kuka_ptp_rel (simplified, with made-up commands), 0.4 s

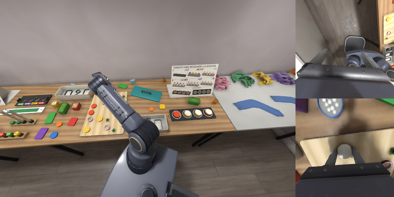R joints 18 68 -39 44 21 64 30, 574 -515 791, -1 0 -100, -93 -36 0, 49. L joints 68 -14 65 81 -8 103 -5, 335 270 1249, 0 0 -100, 0 -100 0, 110. Torso joints 516. Base. Head -70 52. Camera -2 -72 1523, 21 -58 -79, -94 -34 0

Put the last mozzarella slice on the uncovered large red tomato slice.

R: PTP_REL {A1 -0.78, A2 -1.86, A3 -0.23, A4 1.48, A5 -0.38, A6 0.52, A7 -0.24}
R: GRIP(47.9)
L: PTP_REL {A1 -0.04, A2 -0.04, A3 -0.10, A4 0.03, A5 0.03, A6 -0.02, A7 -0.05}
